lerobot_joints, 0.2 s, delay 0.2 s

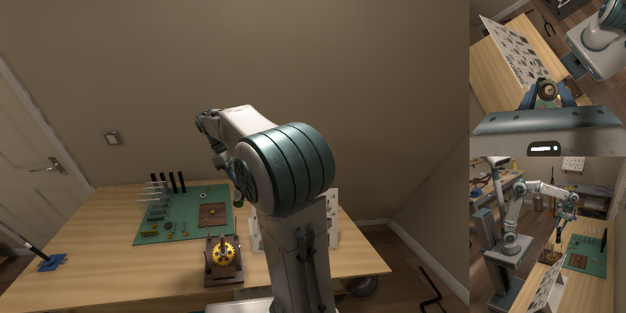R joints -42 14 -23 93 -14 97 -40, 437 88 434, -25 -42 -87, -86 51 0, 43. Torso joints 599. Base. Camera 12 142 810, 83 -7 -55, -9 -100 0
{"j1.pos": -41.6, "j2.pos": 14.1, "j3.pos": -22.9, "j4.pos": 93.2, "j5.pos": -13.5, "j6.pos": 96.5, "j7.pos": -40.2, "grip.pos": 39, "t1.pos": 599.4, "forward.pos": 0.0, "left.pos": 0.0, "turn_left.pos": 0.0}

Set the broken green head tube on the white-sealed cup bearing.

{"j1.pos": -48.1, "j2.pos": 14.3, "j3.pos": -19.8, "j4.pos": 101.3, "j5.pos": -4.6, "j6.pos": 93.7, "j7.pos": -19.7, "grip.pos": 30, "t1.pos": 599.5, "forward.pos": 0.0, "left.pos": 0.0, "turn_left.pos": 0.0}
